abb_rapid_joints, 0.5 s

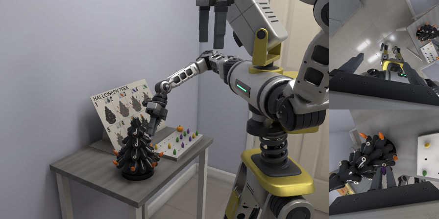R joints 83 92 -105 119 -76 42 -127, 373 -307 145, 31 48 -82, -52 -63 -57, 12. L joints -8 146 56 89 -28 113 -133, 280 195 591, 0 0 -100, 0 -100 0, 110. Torso joints 464. Base. Camera 480 864 669, -13 -93 -34, -99 14 0
T_ROB_R: MoveAbsJ [83.4,91.7,-104.8,118.6,-76.5,42.0,-126.7], vmax, fine, tool0;
T_ROB_R: g_MoveTo 12.4;
T_ROB_L: MoveAbsJ [-8.2,145.7,55.7,88.9,-28.2,113.4,-133.1], vmax, fine, tool0;
T_ROB_L: g_MoveTo 110.0;
Set_torso [464.4];
Set_base [0.0,0.0,0.0];

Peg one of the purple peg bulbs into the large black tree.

T_ROB_R: MoveAbsJ [82.7,90.6,-105.2,118.4,-77.5,40.7,-125.8], vmax, fine, tool0;
T_ROB_R: g_MoveTo 0.1;
